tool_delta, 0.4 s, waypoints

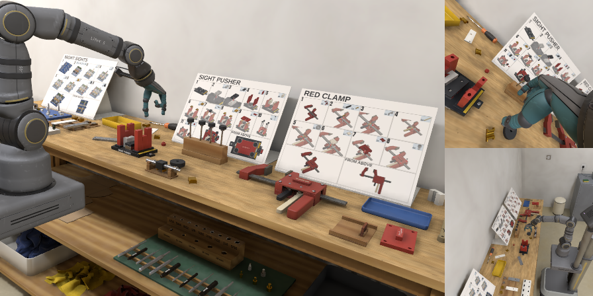R -202 259 1226, -1 100 0, 68 0 73, 35, tips 13 6 104, 12 72 105, 5 36 62. Base. Camera 422, 2 28 96, 100 -7 0

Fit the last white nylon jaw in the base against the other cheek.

R500500500500500500501t500499500i500500500m500500500 B500415501
